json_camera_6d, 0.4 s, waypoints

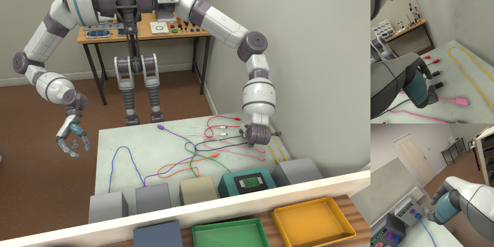R -438 117 905, 64 77 -5, -68 53 -50, 12, tips 22 35 153, 23 80 155, 8 55 93. L 331 88 1148, 13 61 78, 21 76 -62, 10, tips 24 -37 134, 26 -80 135, 9 -54 93. Base. Camera 943, 4 -65 -76
{"right": {"position": [-0.438, 0.117, 0.905], "rotation": [0.358, -0.351, -0.865, -0.683, 0.534, -0.499], "gripper": 0.012, "thumb": [0.022, 0.035, 0.153], "index": [0.023, 0.080, 0.155], "middle": [0.008, 0.055, 0.093]}, "left": {"position": [0.331, 0.088, 1.148], "rotation": [0.969, -0.246, 0.034, 0.214, 0.756, -0.619], "gripper": 0.010, "thumb": [0.024, -0.037, 0.134], "index": [0.026, -0.080, 0.135], "middle": [0.009, -0.054, 0.093]}, "base": [0.000, 0.000, 0.000]}

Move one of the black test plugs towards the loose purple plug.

{"right": {"position": [-0.438, 0.117, 0.905], "rotation": [0.351, -0.350, -0.869, -0.683, 0.539, -0.493], "gripper": 0.012, "thumb": [0.022, 0.035, 0.154], "index": [0.023, 0.081, 0.155], "middle": [0.008, 0.055, 0.093]}, "left": {"position": [0.318, 0.104, 1.160], "rotation": [0.969, -0.246, 0.034, 0.214, 0.757, -0.617], "gripper": 0.010, "thumb": [0.024, -0.036, 0.133], "index": [0.026, -0.080, 0.135], "middle": [0.009, -0.054, 0.093]}, "base": [0.000, 0.000, 0.000]}
